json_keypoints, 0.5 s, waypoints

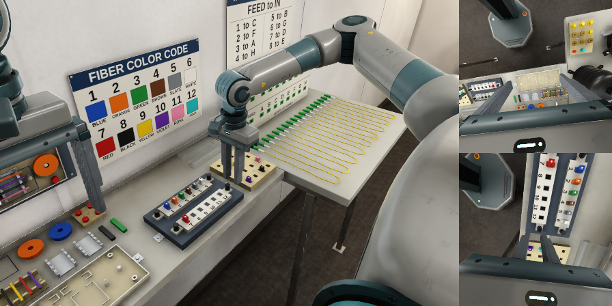R 545 -213 74, 0 1 -100, 100 2 0, 27. L 453 260 316, 0 0 -100, 0 100 0, 128. Base. Camera 98 319 627, 54 -63 -56, -76 -65 0
{"right": {"points": [544.8, -213.6, 193.7, 521.1, -213.5, 73.7, 568.6, -212.5, 73.7]}, "left": {"points": [453.5, 260.2, 436.3, 453.2, 333.9, 316.1, 453.4, 185.9, 316.5]}, "base": [0.0, 0.0, 0.000]}

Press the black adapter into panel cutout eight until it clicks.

{"right": {"points": [539.3, -339.1, 189.8, 515.2, -339.5, 69.9, 562.7, -338.5, 69.8]}, "left": {"points": [453.5, 260.0, 436.4, 453.4, 333.8, 316.3, 453.5, 185.8, 316.5]}, "base": [0.0, -0.1, 0.000]}
